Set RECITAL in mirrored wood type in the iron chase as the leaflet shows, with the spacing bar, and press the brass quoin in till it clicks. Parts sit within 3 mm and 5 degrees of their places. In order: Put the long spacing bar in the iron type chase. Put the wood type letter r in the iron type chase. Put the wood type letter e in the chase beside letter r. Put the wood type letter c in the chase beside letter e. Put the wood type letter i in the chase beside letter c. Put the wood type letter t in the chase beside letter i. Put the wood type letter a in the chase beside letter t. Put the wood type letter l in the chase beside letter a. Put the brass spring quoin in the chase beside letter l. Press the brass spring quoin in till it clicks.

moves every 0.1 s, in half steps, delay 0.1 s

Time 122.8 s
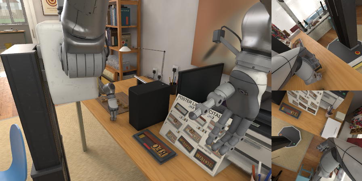C524 R537556328426561472557579522104t509490633i525612635m507613635r489613631e494453319 L456682538500600500460500592020t515469634i526432635m507432635r488454560e395569565

L499492498t498510500i500489500m500488500r501501506
L499474498500498500500t498511500i500488500m500488500r501501506
L498464501500484500500t498511500i500488500m500489500r500501506
L498470501499462498500t499509500i500491500m500491500
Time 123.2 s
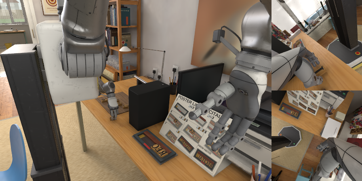C524 R537556328426561472557579522104t509490633i525612635m507613635r489613631e494453319 L457678539500600500456500590048t513482634i526417635m507417635r489456568e393565566

L497482499499444498500t499505500r500501503
L497492499498434497500
L499498498498430497500i500499500
L497502499500430496500
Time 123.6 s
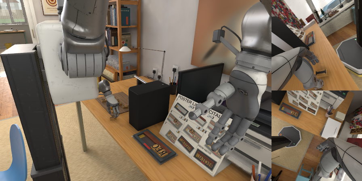C524 R536556328426561472557579522104t509490633i525612635m507613635r489613631e494453319 L457675539501600499425502566058t512487634i526412635m507412635r489457571e384563564

L497502499500428496500
L497504499500428496500
L497504499502428496500
L497504499502428496500
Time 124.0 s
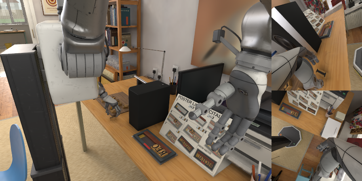C524 R537556328426561472557579522104t509490633i525612635m507613635r489613631e495453319 L457675539503600498402504519059t512487634i526412635m507411635r489457571e370567554

L496502498502432496500e449540431
L496502498502438496500
L499502498503450498500
L499504498502464499500
